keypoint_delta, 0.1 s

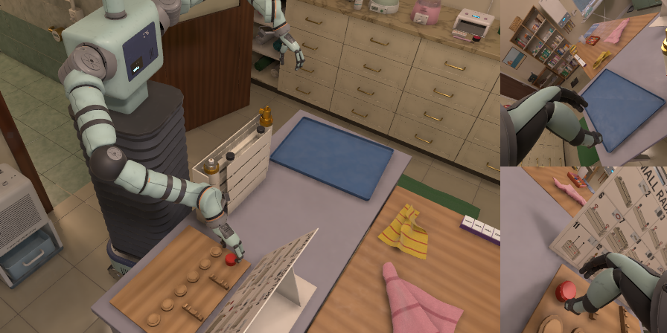R -16 1066 728, -1 100 0, 70 0 -72, 50, tips 13 8 105, 20 71 106, 6 71 105. L 182 793 1388, 0 100 0, -86 1 51, 50, tips 13 -9 105, 20 -71 106, 6 -71 106. Base. Camera 1968, 3 69 72, 100 -4 0

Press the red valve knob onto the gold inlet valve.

R500506501497500503503500496t500500500i500500500m500500500 L500500500495500502503500497t500500500i500500500m500500500 B500500500
